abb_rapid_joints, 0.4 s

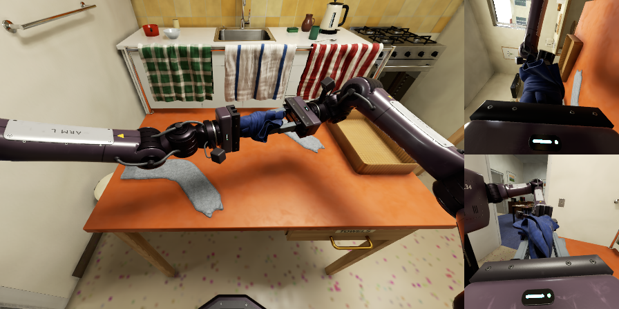R joints 75 44 -64 72 -71 72 19, 522 -93 1072, -32 95 0, 93 31 17, 41. L joints 110 39 -130 112 30 4 -173, 520 -82 1073, 31 -95 0, -3 -1 -100, 10. Torso joints 643. Base. Head 0 46. Camera 137 -1 1355, 69 0 -72, 0 -100 0
T_ROB_R: MoveAbsJ [74.6,43.9,-64.0,72.1,-70.9,72.3,19.0], vmax, fine, tool0;
T_ROB_R: g_MoveTo 40.7;
T_ROB_L: MoveAbsJ [110.3,39.4,-129.7,111.8,30.4,3.6,-173.3], vmax, fine, tool0;
T_ROB_L: g_MoveTo 10.3;
Set_torso [642.7];
Set_base [0.0,0.0,0.0];
Set_head [0.0,45.9];

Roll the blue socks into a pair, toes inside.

T_ROB_R: MoveAbsJ [74.7,43.9,-64.1,71.9,-70.8,72.4,19.0], vmax, fine, tool0;
T_ROB_R: g_MoveTo 39.5;
T_ROB_L: MoveAbsJ [112.9,40.7,-133.3,113.3,32.4,4.5,-173.0], vmax, fine, tool0;
T_ROB_L: g_MoveTo 10.6;
Set_base [0.1,0.1,0.0];
